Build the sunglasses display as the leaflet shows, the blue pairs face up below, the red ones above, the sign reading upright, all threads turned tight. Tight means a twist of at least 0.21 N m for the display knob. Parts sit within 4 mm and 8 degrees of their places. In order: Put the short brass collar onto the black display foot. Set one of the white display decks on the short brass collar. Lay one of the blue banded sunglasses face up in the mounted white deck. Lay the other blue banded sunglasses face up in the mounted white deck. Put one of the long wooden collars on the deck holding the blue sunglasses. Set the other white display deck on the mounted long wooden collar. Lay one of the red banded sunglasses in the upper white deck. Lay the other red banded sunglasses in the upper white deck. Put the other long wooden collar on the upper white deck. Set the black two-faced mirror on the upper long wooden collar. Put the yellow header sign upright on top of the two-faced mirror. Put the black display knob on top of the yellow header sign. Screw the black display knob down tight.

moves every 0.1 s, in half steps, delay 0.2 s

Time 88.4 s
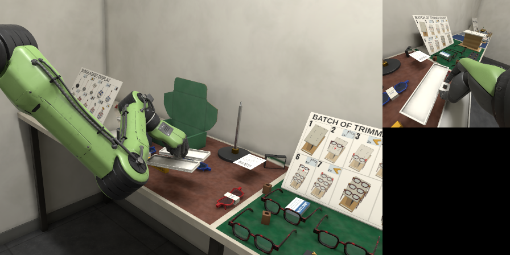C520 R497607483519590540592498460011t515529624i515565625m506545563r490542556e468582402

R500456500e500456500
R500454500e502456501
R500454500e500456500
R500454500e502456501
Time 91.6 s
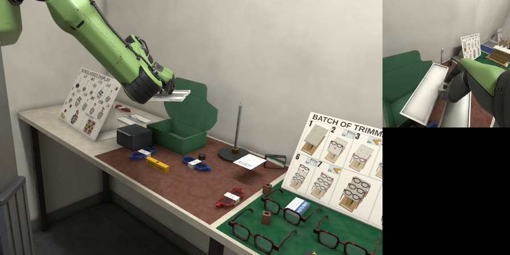C520 R482574551510590543598499479011t514529624i515564625m506545563r490543556e470550466

B546500444
R502504511 B553499435
B558498427
R501498494500500500500 B561497422
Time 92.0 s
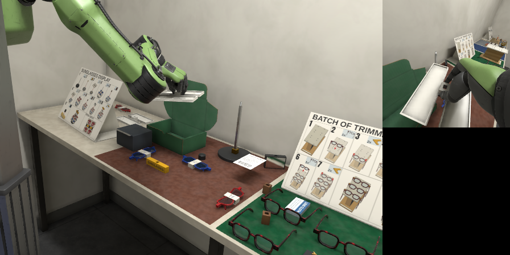C520 R496574553516589542594499467011t514529624i515564625m506545563r490543556e472550468

R501498494 B561496422
B558496425
B553497433
B546497442
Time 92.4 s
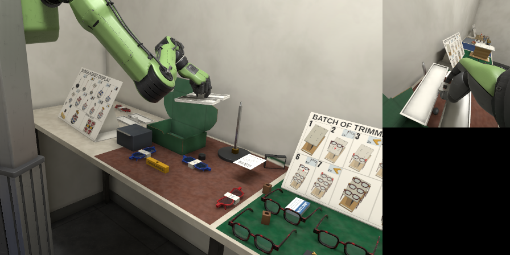C520 R520574547525590537585498447011t514529624i515565625m506545563r490543556e478550471

B537498452
B526499467
R496496497 B514499483
hold
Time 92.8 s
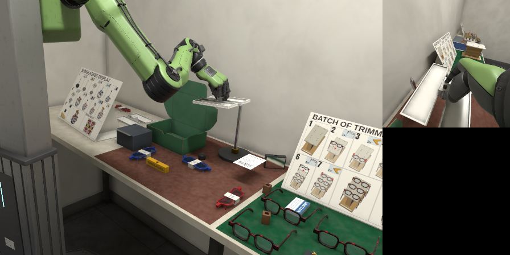C520 R536575541530590532575498434011t514529624i515565625m506545563r490543556e483550472

R494496499
hold
hold
hold
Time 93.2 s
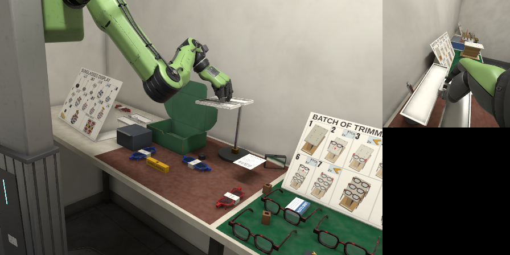C520 R537574540531590532574499432011t514529624i515565625m506545563r490543556e483550472

R502500502
hold
hold
R498498502 B500500500
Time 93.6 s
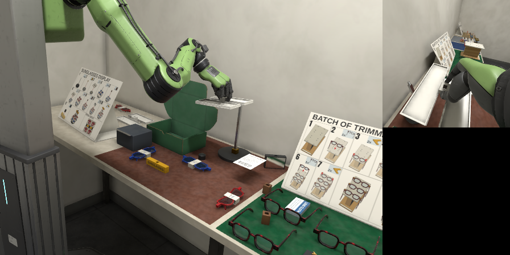C520 R537575541531590532574499433011t514529624i515565625m506545563r490543556e483550473

R497498504502498500500
hold
hold
R498498500500500500500
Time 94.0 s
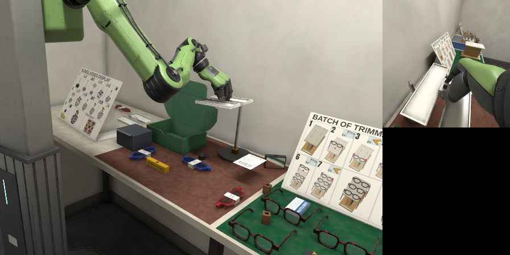C520 R537574541531589533574499433011t514529624i515565625m506545563r490543556e483550473

hold
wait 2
R517490519502500502500
R536478539501502504500t503518494i503481493
R551472555503502507500
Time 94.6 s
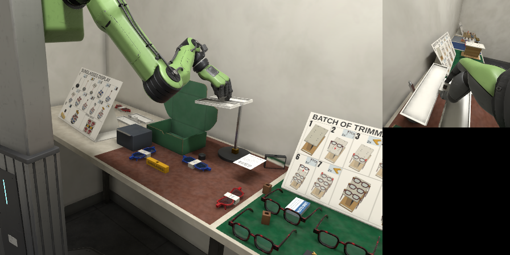C520 R538573542530589533574500433011t514529624i515565625m506545563r490543556e484551475

R562470563505500507500
R562472563507500507500
R555476556507500507500
R544484542505498505500
